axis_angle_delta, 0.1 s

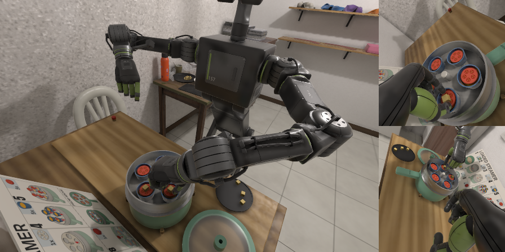R 414 -191 1067, 0 0 -100, 50 87 0, 27, tips 16 18 107, 16 76 108, 6 43 74, -10 40 66, -21 39 59. L 560 118 965, 2 -1 -100, -2 100 -1, 8, tips 15 -30 125, 15 -63 125, 6 -44 74, -10 -40 65, -21 -39 59. Base. Camera 772 302 1378, -67 -45 -59, -60 80 8

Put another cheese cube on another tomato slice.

right position: 0.0 0.0 0.0; gripper: 2.7; thumb: 0.1 0.0 0.0; index: 0.0 0.0 -0.1; middle: 0.0 0.0 -0.1; ring: 0.0 0.0 -0.1; little: 0.0 0.0 0.0
left position: -0.2 0.1 1.0; rotation: 0.07 0.14 0.99 0.3; gripper: 0.9; thumb: 0.0 0.0 -0.1; index: 0.0 0.0 0.0; middle: 0.0 0.0 0.0; ring: 0.0 0.0 0.0; little: 0.0 0.0 0.0
base: 0.0 0.0 0.0
